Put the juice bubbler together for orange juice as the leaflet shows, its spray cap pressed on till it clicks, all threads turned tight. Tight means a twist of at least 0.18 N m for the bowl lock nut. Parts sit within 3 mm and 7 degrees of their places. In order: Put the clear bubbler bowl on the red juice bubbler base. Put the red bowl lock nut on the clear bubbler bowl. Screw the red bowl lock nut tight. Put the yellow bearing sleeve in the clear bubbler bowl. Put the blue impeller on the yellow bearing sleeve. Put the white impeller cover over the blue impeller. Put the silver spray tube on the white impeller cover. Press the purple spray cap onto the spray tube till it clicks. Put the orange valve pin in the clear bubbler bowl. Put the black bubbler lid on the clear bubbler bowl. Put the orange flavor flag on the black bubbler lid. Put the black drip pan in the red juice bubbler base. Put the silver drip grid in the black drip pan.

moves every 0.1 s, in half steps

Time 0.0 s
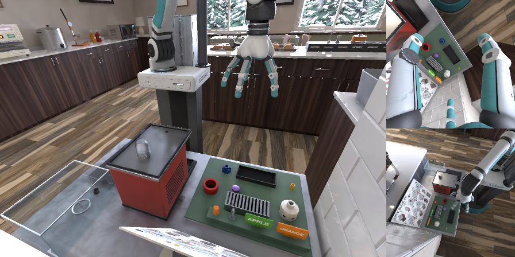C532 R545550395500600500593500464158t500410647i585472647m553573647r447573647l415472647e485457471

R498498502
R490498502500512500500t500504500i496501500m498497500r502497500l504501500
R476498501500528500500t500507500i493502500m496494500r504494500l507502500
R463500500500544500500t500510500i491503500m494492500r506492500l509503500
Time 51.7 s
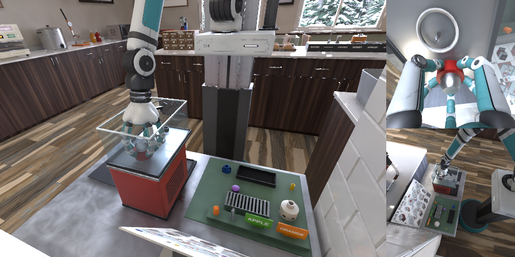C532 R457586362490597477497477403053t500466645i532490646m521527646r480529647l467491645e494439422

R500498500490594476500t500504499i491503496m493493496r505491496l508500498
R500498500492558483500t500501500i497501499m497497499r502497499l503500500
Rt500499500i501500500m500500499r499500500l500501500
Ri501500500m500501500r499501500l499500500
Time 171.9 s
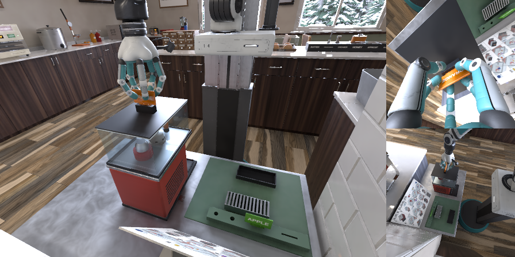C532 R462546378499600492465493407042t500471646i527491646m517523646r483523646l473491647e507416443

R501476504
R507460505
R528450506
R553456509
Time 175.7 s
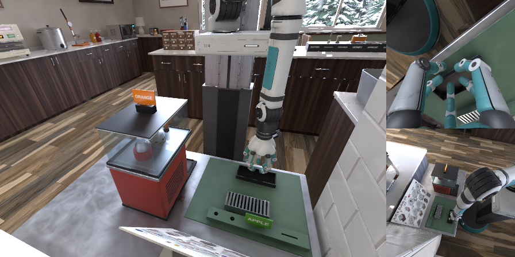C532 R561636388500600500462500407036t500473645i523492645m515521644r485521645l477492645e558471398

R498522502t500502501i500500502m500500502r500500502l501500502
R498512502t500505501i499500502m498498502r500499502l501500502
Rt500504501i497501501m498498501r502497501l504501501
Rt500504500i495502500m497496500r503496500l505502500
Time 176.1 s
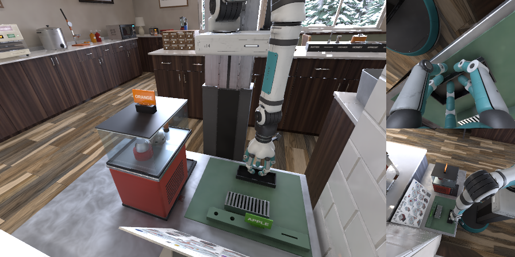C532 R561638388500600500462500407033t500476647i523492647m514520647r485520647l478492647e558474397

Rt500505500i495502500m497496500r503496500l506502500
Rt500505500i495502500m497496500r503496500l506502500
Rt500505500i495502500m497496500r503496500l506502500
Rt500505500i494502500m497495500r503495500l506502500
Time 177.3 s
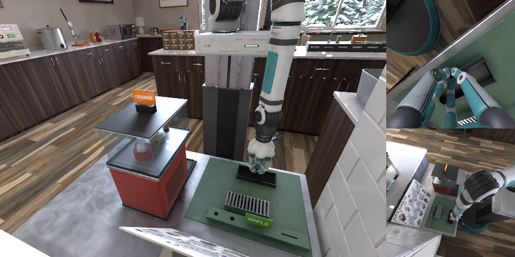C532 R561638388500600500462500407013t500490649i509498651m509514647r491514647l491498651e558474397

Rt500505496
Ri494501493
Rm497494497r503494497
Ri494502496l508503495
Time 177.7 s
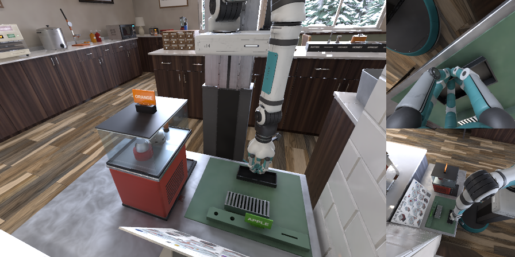C532 R561638388500600500462500407011t500490647i510497648m508513647r493513647l492498650e558474397

Rt500504497
R498494502
R491480506
R477468509i495502496
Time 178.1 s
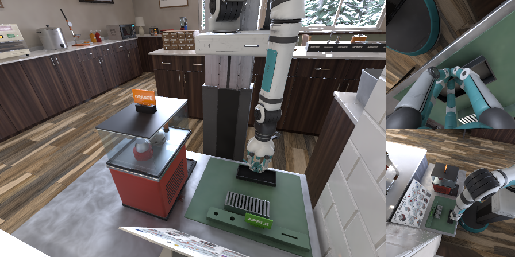C532 R560636389500600500462500407011t500489647i509497647m508513647r493513647l492498650e558472397

R447470520498500500500
R417480533496500501500t500504498l507504496
R402486538
R398488539498498500500i495503497
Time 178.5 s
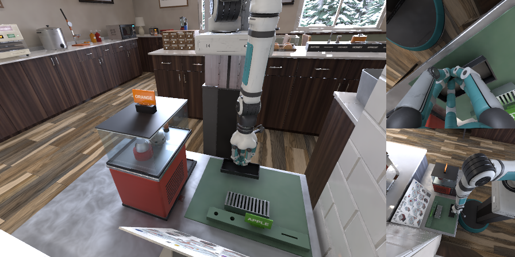C532 R542632395500600499462499407011t500489647i510497647m508513647r493513647l492498650e545467396

R398490539497498503500t500503497
R401492541497500503500
R401492541497500503500l506505496
R398490539
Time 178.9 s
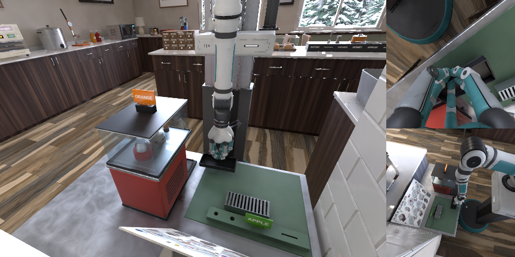C532 R521630404499600496463496407011t500489646i510497647m508513647r493513647l492498649e523466397

R398490539498500502500r502494497
R400492539497500503500
R400492539497500503500
R400492539497500503500
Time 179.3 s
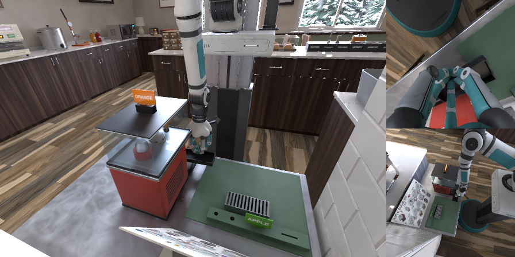C532 R499628412498600494463494407011t500489646i510497647m508513647r493513647l492498649e498465405

R400492537
R403494534498500502500t500503498
R418500518497500503500
R441508501i496503497
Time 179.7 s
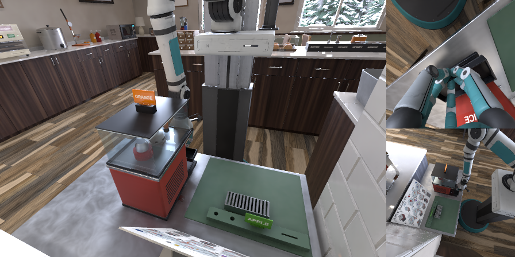C532 R480628418497600492463491407011t500489646i510497647m508513647r493513647l492498649e479464418

R464514484
R482514475
R494508483
R499502494
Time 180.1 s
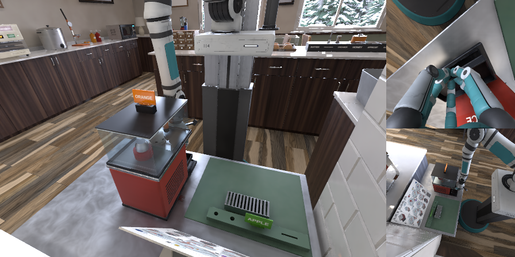C532 R476631414496600492463491407011t500489646i510497647m508513647r493513647l492498649e477467418

R500500502498500500500
R500498502
Rt500503498
R500498500
hold
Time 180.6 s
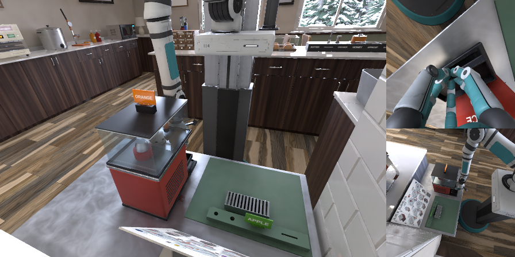C532 R476631414496600491463491407011t500489645i510497646m508513647r493513647l492498649e477467418

Rl505506496
hold
Rl505506497
hold
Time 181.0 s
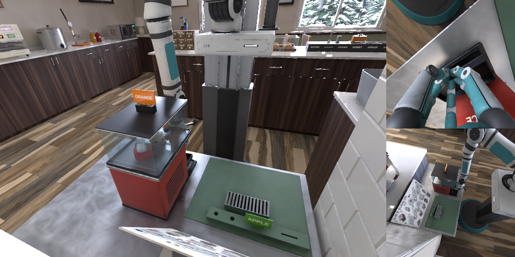C532 R476631414496600491463491407011t500489645i510497646m508513647r493513647l492498649e477467418

R500500502t500502499
R500504502504500499500
R500508502506500499500
R500510500506500499500
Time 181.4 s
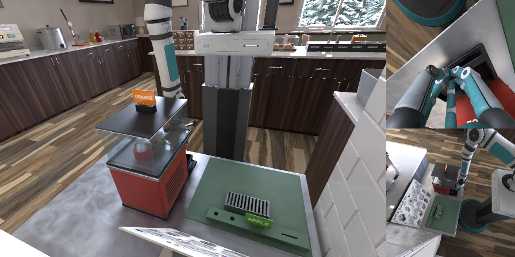C532 R476633414497600494463494407012t500489646i510497646m508513647r493513647l492498649e478468418

R500512502
R501512504
R499510504500500500500
R499506504502500500500
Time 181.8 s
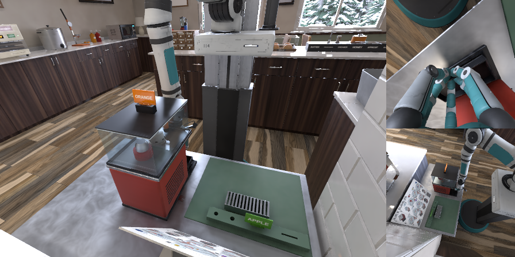C532 R476635414497600496463495407012t500489646i510497646m508513647r493513647l492498649e477471417

R501502504
hold
hold
hold
hold
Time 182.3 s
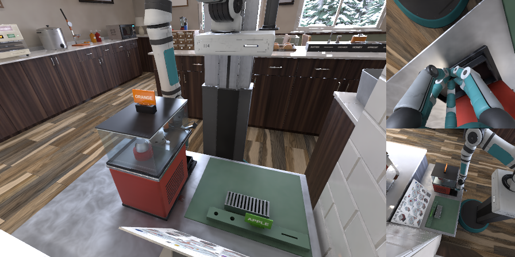C532 R476635414497600496463496407012t500489646i510497646m508513647r493513647l492498649e477471417

hold
hold
hold
hold
hold
hold
hold
hold
hold
hold
hold
hold
hold
hold
Rl506505496
hold
hold
hold
hold
hold
Rt500502498
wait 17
Ri496503498l506504496
hold
hold
Rl506504497
hold
hold
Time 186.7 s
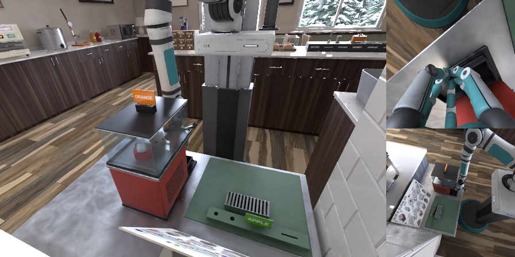C532 R476635414497600496463496407012t500488645i509497647m508513647r493513647l492498649e477471417

hold
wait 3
R500496502t500499500i500502499m499497498r500497498l501503498
Rt500489501i510499500m504504499r496503499l490499499
Rt500482501i517496501m508509500r492508500l479495500
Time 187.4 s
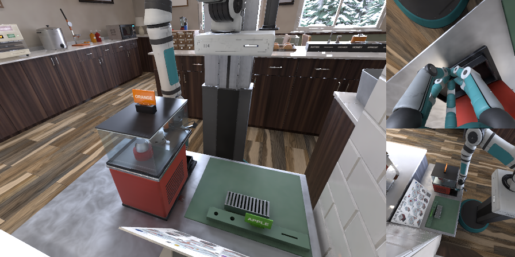C532 R476635415498600496463496407015t500485645i511497646m509514646r492514646l491497648e477471417

Ri518495500m508509500r491509500l480495498
hold
Rt500498500i505498500l494498499
Rr499501500l498499500
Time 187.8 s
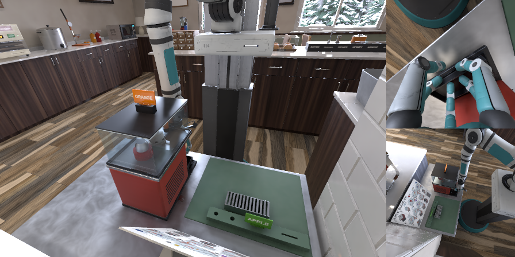C532 R476635414498600496463496407041t500470646i528492646m516522646r483522646l472493647e477471417

Rl500499500
Rt500501500l501499500
Ri499499500
R500496502t500497500i502498500m502503500r498503500l497498500
R500484502t500494501i506497500m504506500r496506500l494497500
R500470502t500491500i509497500m506508500r494508500l491497500
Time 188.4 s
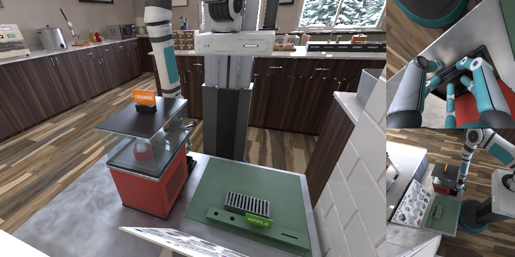C532 R476633414497600496463496407049t500467646i531490647m519526646r481526646l469490647e478469417

R500468502t500490500i510496500m507509500r494509500l490496500
R504476501500502500500t500489500i511496500m507509500r493509500l489496500
R517482504500508500500t500489500i511496500m507510500r493509500l489496500
R536486506500516500500t500489500i511497500m507510500r493510500l489497500
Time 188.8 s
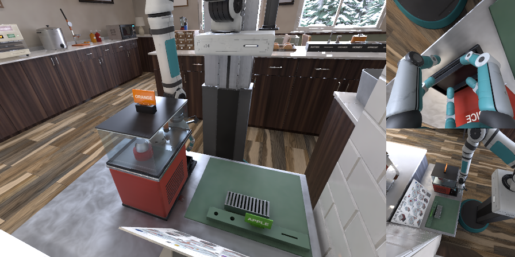C532 R478628415497600496460496409077t500453646i544486647m527537646r473537647l456486647e479464417

R569490507500530498500t500489500i511497500m507510500r493510500l489497500
R597492505500544498500t500489500i511497500m507509500r493510500l489497500
R614492489500552498500t500489500i511496500m507509500r493509500l489496500
R618490469499556496500t500489500i511496500m507509500r493509500l489496500
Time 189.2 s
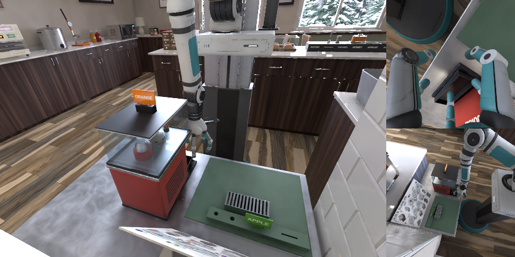C532 R500627413497600497432496427105t500439647i557482647m535549647r464549647l443482647e493463408

R611490448499556496500t500489500i511496500m507510500r493509500l489496500
R601492430497554497500t500489500i511496500m507510500r493510500l489496500
R589492414497550497500t500490500i511496500m507509500r494510500l489496500
R579492404499546494500t500490500i511497500m506509500r494509500l489497500
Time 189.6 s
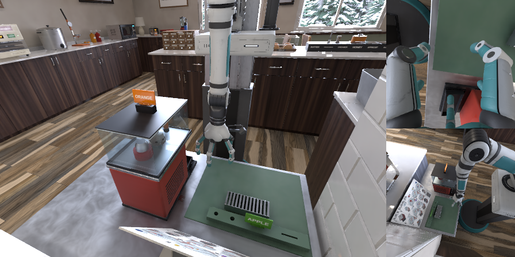C532 R521625397498600497409497459134t500425647i571477647m544560647r456561647l429477647e519461399

R566494401499540494500t500492500i508498500m505506500r495506500
R554494402499536496500t500496500
R548494397500534498500
R547492389500534500500m500501500
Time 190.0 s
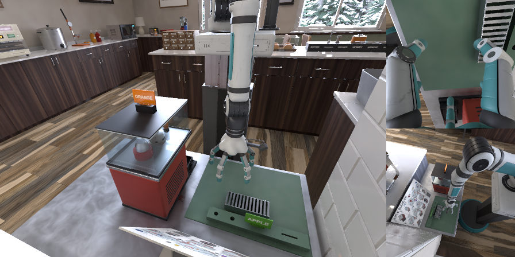C532 R532624374499600498401499484145t500419647i576475647m548565647r452565647l424476647e532461397

R544494387500534500500
R539498393500530500500
R529510422498522498500
R517520455498514498500
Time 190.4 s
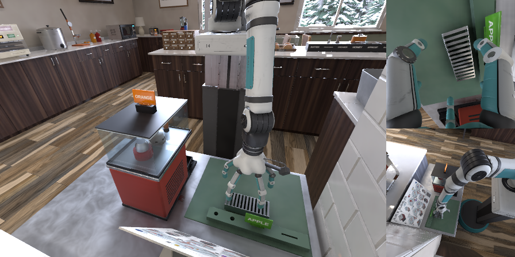C532 R540626354499600498400499504146t500419647i577475647m548565647r452565647l424476647e539468395

R507518484
R499508496
hold
R498498502
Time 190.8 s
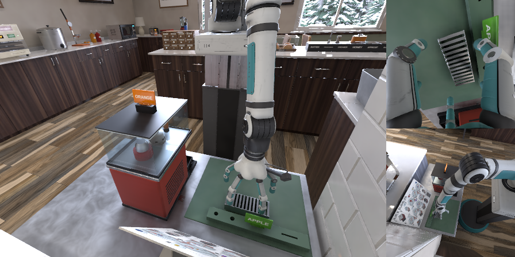C532 R540628353499600498400499505146t500419647i577475647m548566647r452565647l424476647e539471395

hold
hold
R502510500t500501500
R505520497t500503500i498501500m498498500r502498500l502500500
R503526497t500504501i496501501m497496501r503497501l504501501
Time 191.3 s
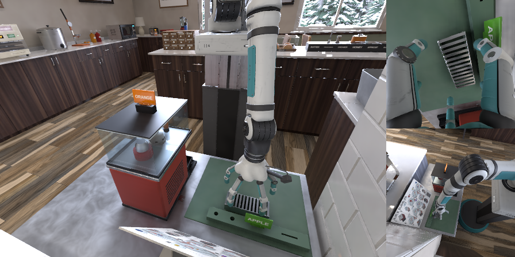C532 R541630352499600498400499505144t500420647i576475647m547565647r453564647l424476647e539473394

R502526500t500501500i500500499m500500499r500500499l500500499
R500526502t500503499i498500499m499498499r501499499l502501499
R498522502t500506499i496501499m497496499r503496499l504501499
R498514502t500509500i492502500m497496500r505493500l508502500
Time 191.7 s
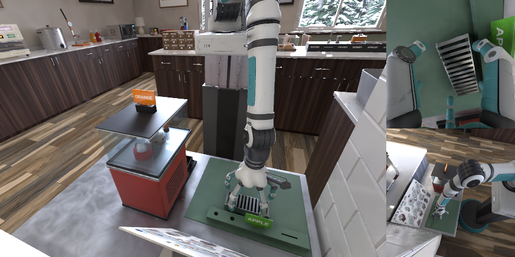C532 R541636352499600498400499505135t500425646i573476647m545562646r455562646l428477647e540479393

Rt500502500i495502500m497495500r503496500l505501500
Rt500500501i495502500m497495500r503496500l505502500
Rt500501500i501500500m496494500r503496500l505502500
Rt500506500m495493500r505494500l507503500
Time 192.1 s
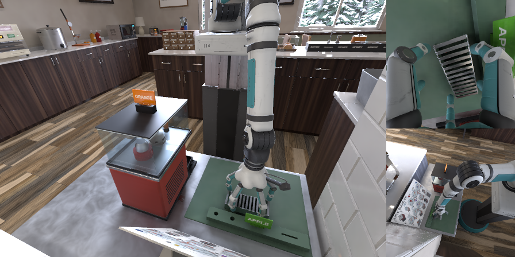C532 R541637352499600498400499505124t500429647i567478647m541556646r459556646l435479647e540480393

Rt500509499m494492500r506492500l509503500
Rt500509500m499500500r507491500l510503500
Rt500508500r507490500l511503500
Rt500506500m501503500r508491500l511503500
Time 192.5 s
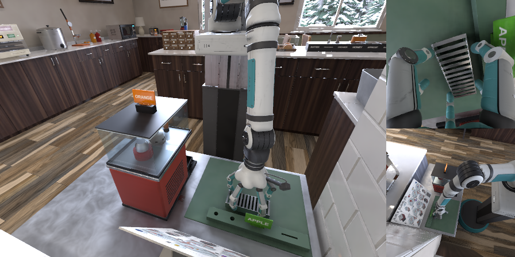C532 R541637352499600498400499505107t500439647i569478647m539553646r465546646l446482647e540480393

Rt500505500r508491500l511504500
Rt500505500r508491500l511504500
Rt500507500r508491500l511504500
Rt500509500r508491500l506502500
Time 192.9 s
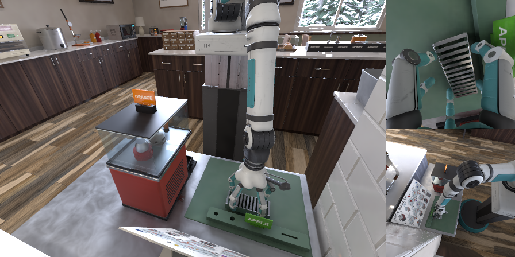C532 R541636352499600498400499505096t500447646i569478647m541554646r472537647l459487647e540480393

Rt500510500r504496500l505501500
Rt500511500r505496499l504501500
Rt500505500i499500500m497499501r503499499l501500500
Rt500502499i491503501m493492501r508493497l507502498
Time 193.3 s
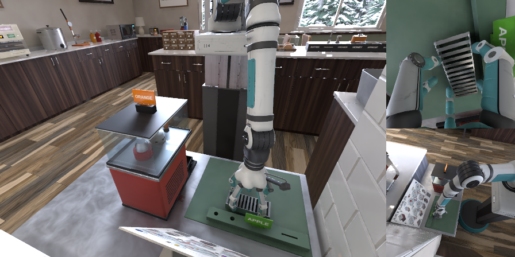C532 R541636352499600498400499505085t500458647i570478647m541555646r474533647l464488647e540480393

Rt500505498i482505501m488485500r512488495l513504495
Rt500509496i478507500m485482498r514485493l516506493
Rt500509497l511504495
Rm486485499l505502498
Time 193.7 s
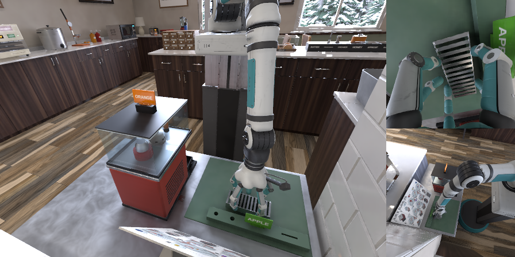C532 R541637352499600497400499505075t500459645i565482647m539550646r476521644l478493640e540480393

Rm487486499r512496497l501500500
hold
hold
hold
R497478507
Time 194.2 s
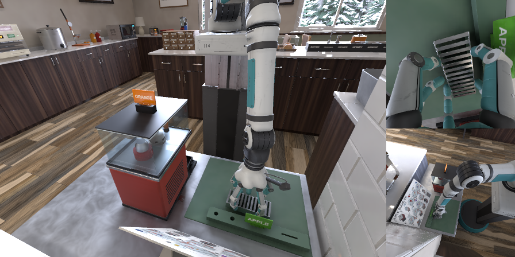C532 R541636352499600498400499505074t500459645i565482647m538549646r476520644l480493640e540480393

R491460516
R476456540498498500500
R462466568496498499500
R452478587496498499500
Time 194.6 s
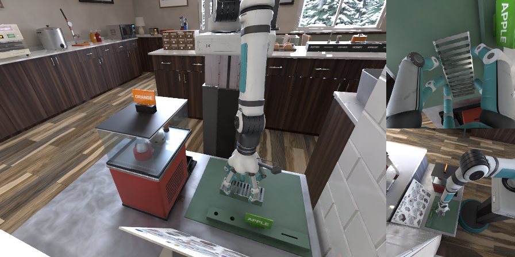C532 R536628362500600495400500504074t500459645i565482647m538549646r476520644l480493640e537469395

R448486590496498501500
R453490580496498501500
R459492571496498501500
R456492567496498501500
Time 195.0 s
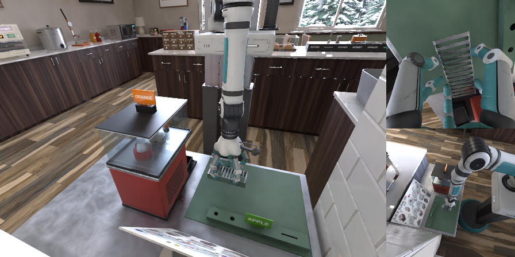C532 R526627379500600492400500503074t500459645i565482647m538549646r476520644l480493640e528464397

R447490573497498503500
R438488582497498503500
R433490583494498501500
R434492579494498501500
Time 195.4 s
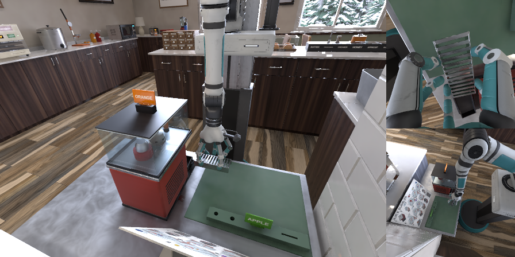C532 R513625396499599489400499501074t500459645i565482647m538549646r476520644l480493640e515461400

R444494562496498501500
R458494542
R475496524498500500500
R487498515
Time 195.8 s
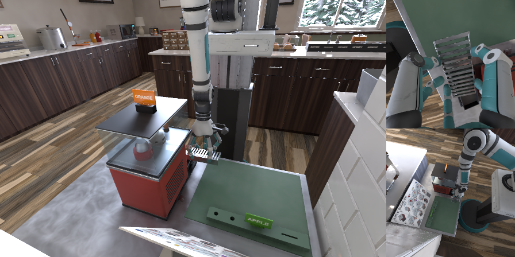C532 R505624404499599486400499500074t500459645i565482647m538549646r476520644l480493640e503461404

R485500516498500502500
R474498522498498502500
R458498532496498501500
R451498538
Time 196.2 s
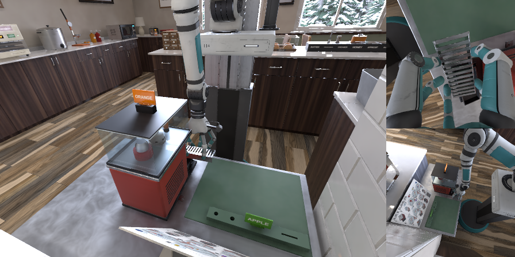C532 R499624409498599485400498499074t500459645i565482647m538549646r476520644l480493640e496461407

R462500531498500500500
R475498518498498500500
R484498510498498500500
R480498511498500500500
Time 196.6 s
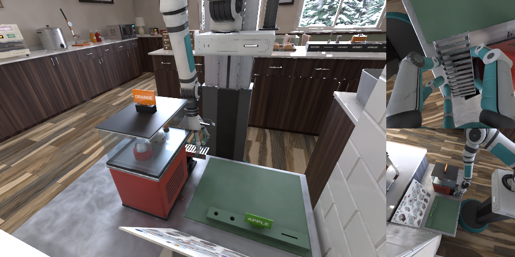C532 R493624413498599483400498498074t500459645i565482647m538549646r476520644l480493640e488462412

R462498521496500501500
R441498528494498501500
R432502526494498501500
R434504517496498501500
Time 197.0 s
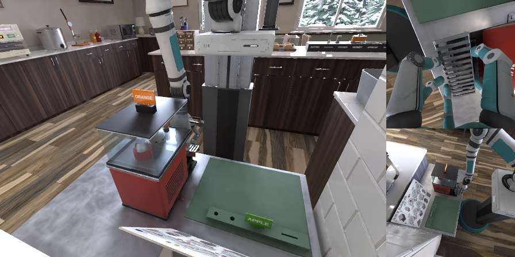C532 R481625418498598480400497497074t500459645i565482647m538549646r476520644l480493640e476462421

R452508498
R474508485498500500500
R491504486
R499500496
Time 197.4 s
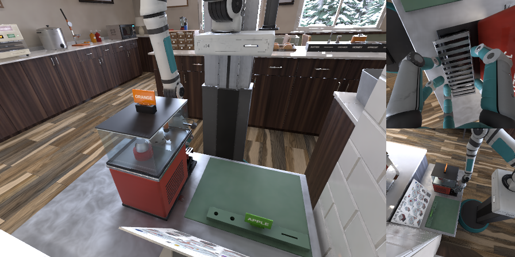C532 R476626415498598479400497497074t500459645i565482647m538549646r476520644l480493640e472464425

hold
hold
hold
R499500496
R496504493498498500500
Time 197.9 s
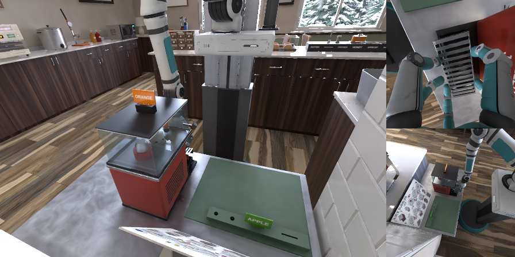C532 R476627415497598479400497497074t500459645i565482647m538549646r476520644l480493640e473464424

R495504489
R495504489498500500500
R495502489498500502500
R495500489
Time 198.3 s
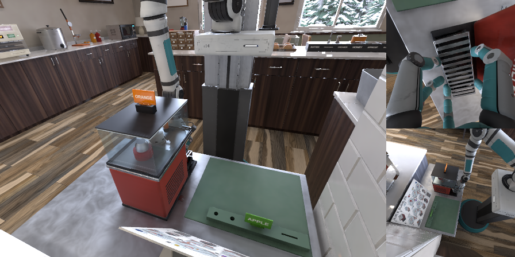C532 R475628412497597478400496496073t500459645i565483647m537549647r475519644l480493640e473465423

R498502490498500500500
R496506493
R496508499
R495506503
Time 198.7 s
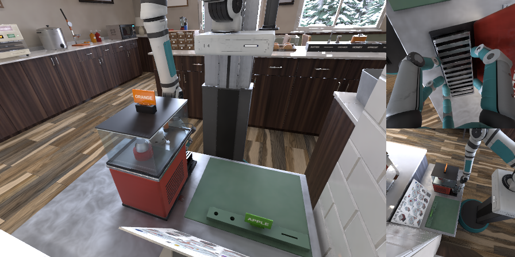C532 R474629412497597478400496497072t500459645i564483647m536548647r474518643l480493640e473466423

R495502503500500502500
R497500503
R500500500501500504500
R500502500503500503500
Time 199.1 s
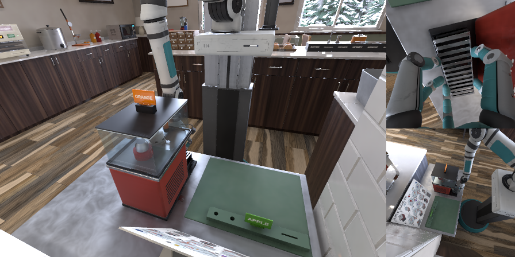C532 R474630412495598479400495497072t500459645i564483647m536548647r474518643l480493640e473467422

R500502498505500503500
R502502498
R502504498502500502500
R499506496504500501500
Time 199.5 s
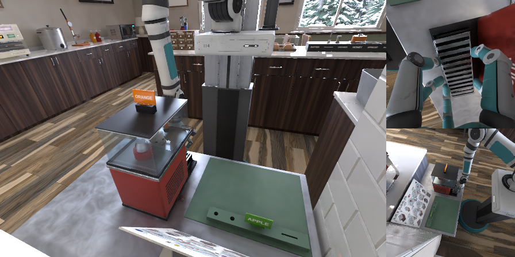C532 R474631412495598483400494496072t500459645i564483647m536548647r474518643l480493640e474468421

R499506496504500501500
R501506496504502499500
hold
hold
